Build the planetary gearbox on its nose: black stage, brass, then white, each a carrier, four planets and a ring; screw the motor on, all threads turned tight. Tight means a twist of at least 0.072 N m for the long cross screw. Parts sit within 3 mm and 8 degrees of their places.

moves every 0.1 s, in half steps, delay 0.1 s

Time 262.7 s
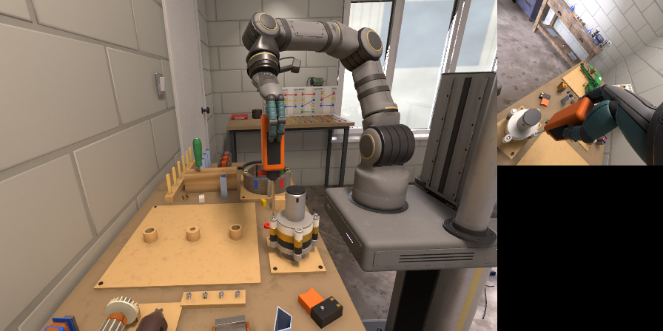C519 R510521368499600500506500400035t513514605i520562605m506561605e574480432

hold
hold
hold
hold
hold
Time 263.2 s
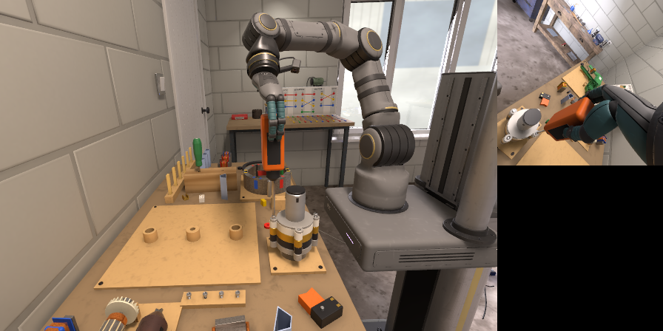C519 R510521368499600500506500400035t513514605i520562605m506561605e574480432

hold
hold
R497506503
hold
hold
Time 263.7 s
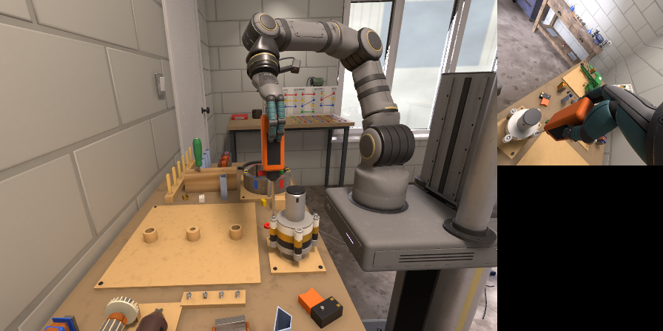C519 R510521368500600500506500400035t513514605i520562605m506561605e574480432

R497506500
hold
hold
R499506501
hold
